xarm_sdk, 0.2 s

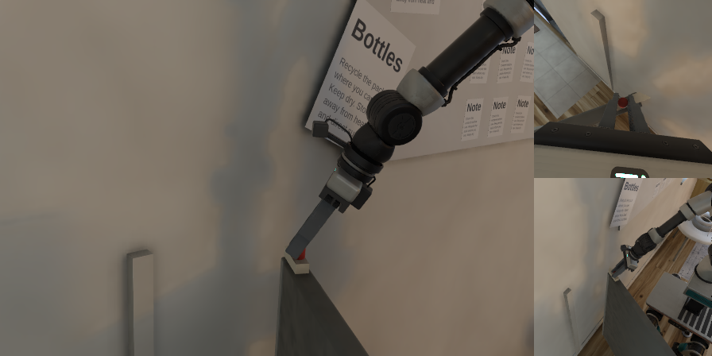R 459 343 1040, 40 30 -87, 60 -80 0, 21. Camera -159 917 1392, 75 -61 -27, -62 -79 5
arm.set_servo_cartesian([459.3, 343.2, 1040.3, -180.0, -29.9, 37.0])
arm.set_gripper_position(140)

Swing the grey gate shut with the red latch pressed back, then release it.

arm.set_servo_cartesian([442.5, 351.4, 1040.3, -180.0, -29.9, 37.1])
arm.set_gripper_position(0)
